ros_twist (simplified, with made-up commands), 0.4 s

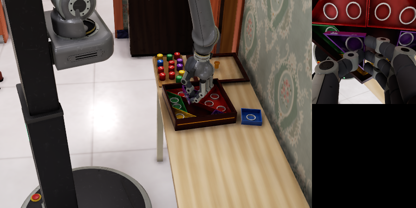R 500 -19 787, -6 9 -99, 56 -82 -11, 0, tips 0 -10 175, 30 9 178, 0 9 177, -30 10 177. Base. Camera -187 -1288 1814, 30 74 -60, 93 -38 0

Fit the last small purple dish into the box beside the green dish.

twist: {linear: {x: 0.000, y: 0.000, z: -0.042}, angular: {x: 0.00, y: 0.00, z: -0.02}}
gripper: {position: 0.000}
thumb: {thumb_x: 0.000, thumb_y: -0.002, thumb_z: 0.003}
index: {index_x: 0.000, index_y: 0.000, index_z: 0.000}
middle: {middle_x: 0.000, middle_y: 0.000, middle_z: 0.000}
ring: {ring_x: 0.000, ring_y: 0.000, ring_z: 0.000}
cmd_vel: {linear: {x: 0.000, y: 0.000}, angular: {z: 0.000}}
